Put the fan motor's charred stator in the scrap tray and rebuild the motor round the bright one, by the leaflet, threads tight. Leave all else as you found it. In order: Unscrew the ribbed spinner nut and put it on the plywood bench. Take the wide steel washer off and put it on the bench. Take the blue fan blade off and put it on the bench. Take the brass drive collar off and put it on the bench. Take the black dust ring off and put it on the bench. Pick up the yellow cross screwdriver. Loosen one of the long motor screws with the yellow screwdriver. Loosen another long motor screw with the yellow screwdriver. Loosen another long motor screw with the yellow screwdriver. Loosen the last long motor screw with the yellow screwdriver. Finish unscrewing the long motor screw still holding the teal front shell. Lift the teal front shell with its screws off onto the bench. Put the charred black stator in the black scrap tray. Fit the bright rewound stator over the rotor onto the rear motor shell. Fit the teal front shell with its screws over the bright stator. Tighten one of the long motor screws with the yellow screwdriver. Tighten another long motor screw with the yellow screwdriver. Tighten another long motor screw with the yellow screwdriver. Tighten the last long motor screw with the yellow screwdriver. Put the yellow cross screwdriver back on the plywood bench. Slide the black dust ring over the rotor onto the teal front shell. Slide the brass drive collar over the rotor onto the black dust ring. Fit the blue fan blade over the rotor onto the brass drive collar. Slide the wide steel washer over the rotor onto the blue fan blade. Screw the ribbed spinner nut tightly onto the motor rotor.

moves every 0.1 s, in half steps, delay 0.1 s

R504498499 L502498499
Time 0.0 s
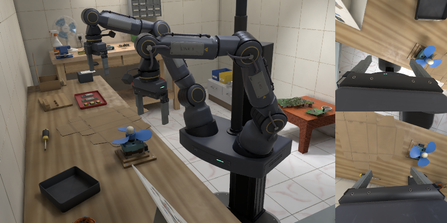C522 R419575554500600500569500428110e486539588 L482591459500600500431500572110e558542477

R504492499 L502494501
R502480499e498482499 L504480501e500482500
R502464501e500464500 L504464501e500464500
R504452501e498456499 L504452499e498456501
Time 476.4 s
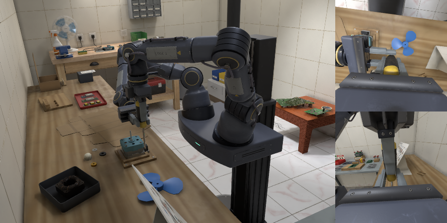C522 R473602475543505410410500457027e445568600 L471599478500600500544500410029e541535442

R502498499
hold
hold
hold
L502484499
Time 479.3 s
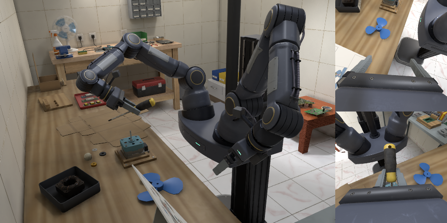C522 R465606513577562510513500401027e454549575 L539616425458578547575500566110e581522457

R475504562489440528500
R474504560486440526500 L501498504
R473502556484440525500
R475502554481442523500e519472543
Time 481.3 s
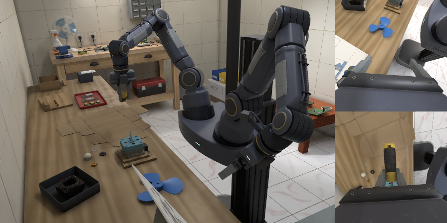C522 R444608556499600500594500535026e485527619 L541617424455576546572500570110e583523456

B496492515
B491484531
B487475546
B485469557
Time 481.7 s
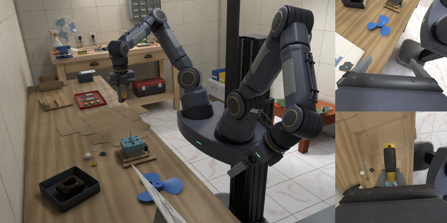C522 R444608554499600501591500541026e483527619 L549617428452576543567500574110e587523461

R501500504 B484465565
B482463570
B482463570
B484466564
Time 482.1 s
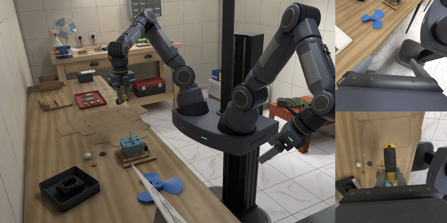C522 R445608548499600500580500560026e467527620 L576617449444576531549501587110e606523491

B486471555
B488477544
B492485529
B497493513
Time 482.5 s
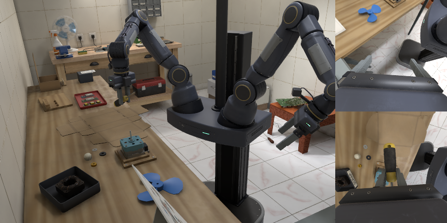C522 R446608544499600500571500570026e458527618 L589616464440577523537501593110e614523510

B499498504
B500499502
B499498503
B498497505
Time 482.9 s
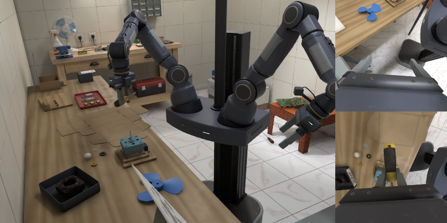C522 R446608543499600500570500571026e457527618 L590617464440576523536500593110e614523511

B498497507
B497496509
B497495510
B497493512
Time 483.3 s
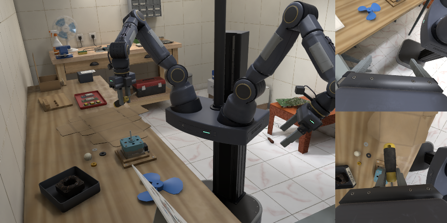C522 R446608543499600500569500573026e456527617 L592617467439576521533500594110e615523515

B497493513
B496493514
B495492515
B495492516
